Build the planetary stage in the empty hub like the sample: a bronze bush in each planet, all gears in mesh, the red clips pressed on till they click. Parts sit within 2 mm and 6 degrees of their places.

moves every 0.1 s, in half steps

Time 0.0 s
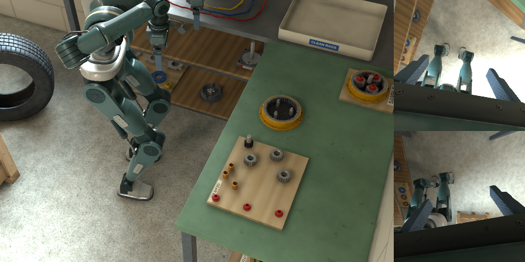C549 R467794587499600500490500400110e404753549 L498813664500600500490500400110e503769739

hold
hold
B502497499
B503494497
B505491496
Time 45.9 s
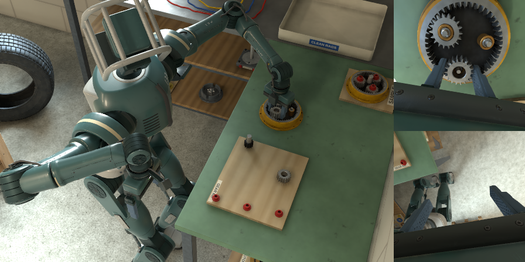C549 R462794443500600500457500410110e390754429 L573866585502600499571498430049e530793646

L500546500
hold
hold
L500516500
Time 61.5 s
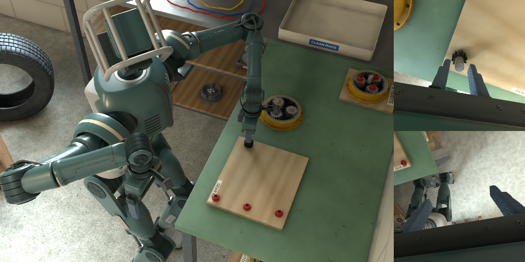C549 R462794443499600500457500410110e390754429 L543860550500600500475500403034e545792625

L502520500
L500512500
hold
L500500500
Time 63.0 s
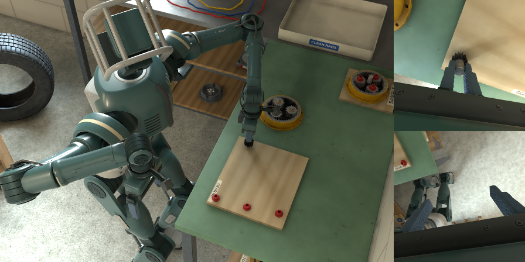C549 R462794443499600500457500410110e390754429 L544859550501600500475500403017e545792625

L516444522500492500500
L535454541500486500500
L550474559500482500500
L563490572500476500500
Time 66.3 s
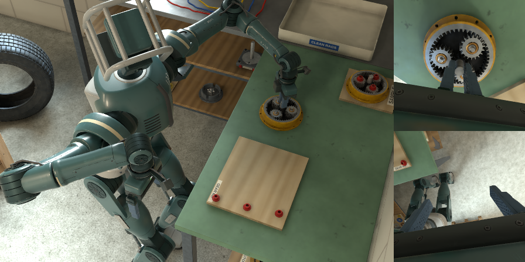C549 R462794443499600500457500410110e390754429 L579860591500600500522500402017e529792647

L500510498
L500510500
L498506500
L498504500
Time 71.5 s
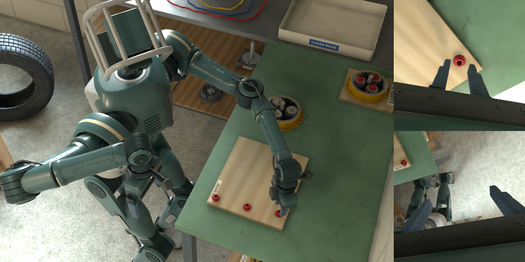C549 R462794443499600500457500410110e390754429 L564864476501600500522500403034e540799547

L498534500
L500526500
L500514500
hold
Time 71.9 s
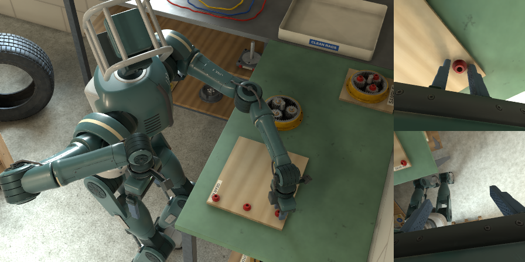C549 R462794443499600500457500410110e390754429 L564870476501600500522500402034e539802546

hold
L500498500500500500474
hold
L500500500
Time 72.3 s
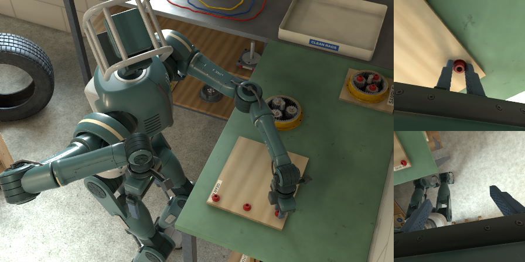C549 R462794443499600500457500410110e390754429 L564870476501600500522500402020e539802546

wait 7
L498502500
hold
hold
hold
L500486500
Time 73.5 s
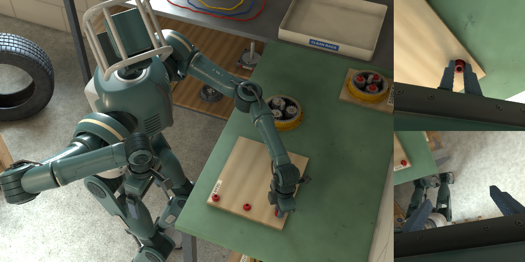C549 R462794443499600500457500410110e390754429 L563870476501600500522500403018e539802546

L500468502
L502440513498500500500
L502428531
L507434558
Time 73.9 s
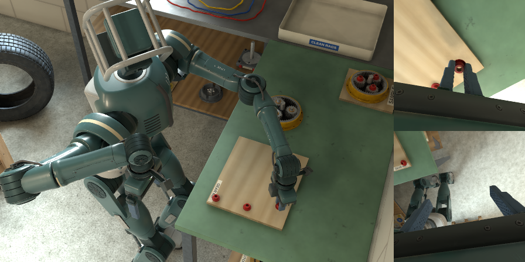C549 R462794443499600500457500410110e390754429 L564859479501600499522499402018e543796552

L508454585
L510476604
L510492614
L509500618
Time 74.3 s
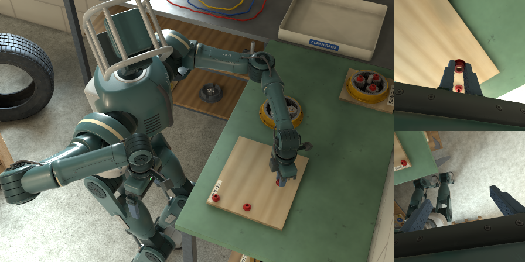C549 R462794443499600500457500410110e390754429 L565853499501600499522499403018e552791574

L509502618
L509502618
L511502618e498492612
L511502618e486490611
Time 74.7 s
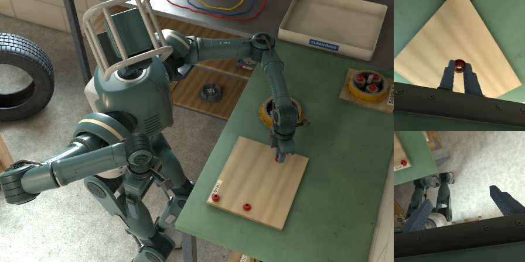C549 R462794443499600500457500410110e390754429 L567853523501600499522499403018e553790598

L510500616
L508500616
L510498616
L510500616
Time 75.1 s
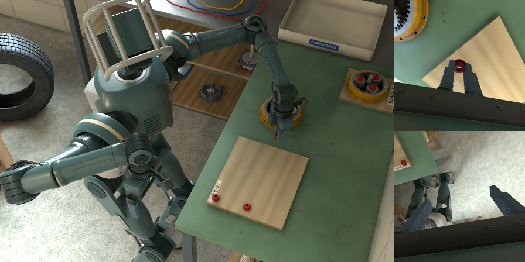C549 R462794443499600500457500410110e390754429 L569853548501600499522499403018e547790621

L510502616
L510502616
L510500614
L509498600
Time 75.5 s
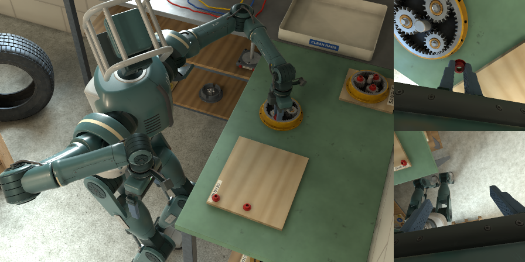C549 R462794443499600500457500410110e390754429 L571853572501600499522499403018e536791639

L507502581
L504508552
L503514527
L502512511
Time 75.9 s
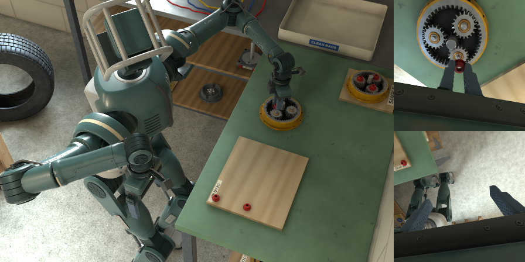C549 R462794443499600500457500410110e390754429 L572855584501600499522499402018e529791647

hold
L500500500
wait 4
L500498498
hold
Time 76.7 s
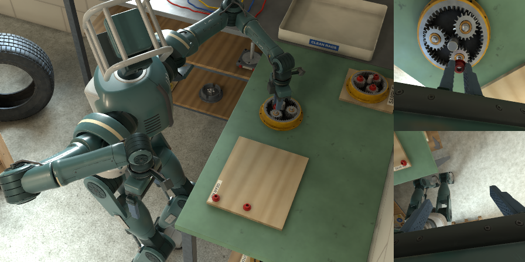C549 R462794443499600500457500410110e390754429 L573855584501600500522499403018e529791647

hold
hold
L500512502
L502524502
L502532502
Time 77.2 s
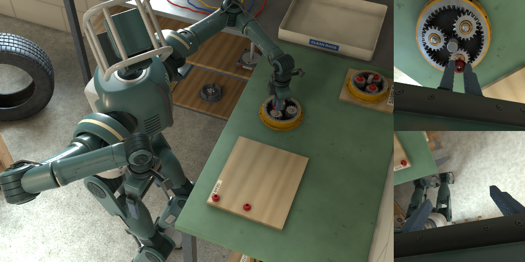C549 R462794443499600500457500410110e390754429 L573857584500600500522500403018e529792647

L502530500
L500526500
L500520500e505496497
L500518500
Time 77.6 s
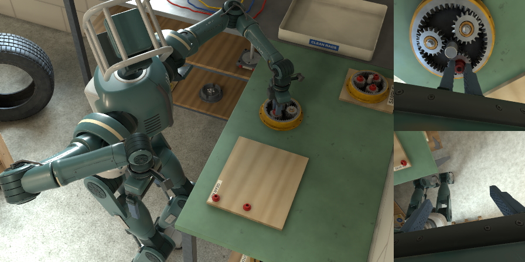C549 R462794443499600500457500410110e390754429 L573863585500600500522500402018e530792646

L500516500
L500522500
L500530500500500500500
L500536502
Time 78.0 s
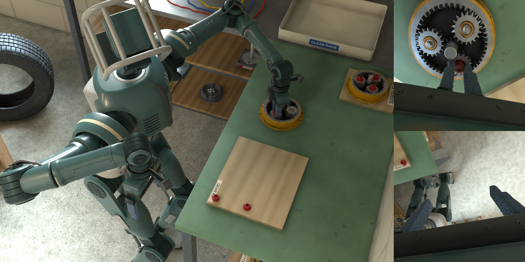C549 R462794443500600500457500410110e390754429 L573863584501600500522499403018e530792646

L500540502
L500538502
hold
L500526500
L500516500
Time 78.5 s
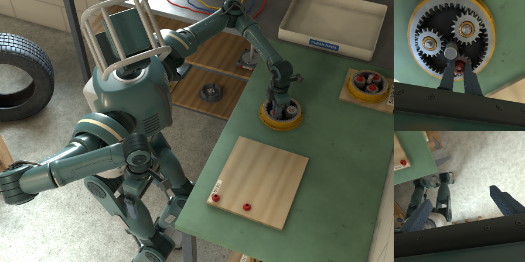C549 R462794443500600500457500410110e390754429 L573864584502600500522499403018e530792646

L500506500
L500496500
L500494500
hold
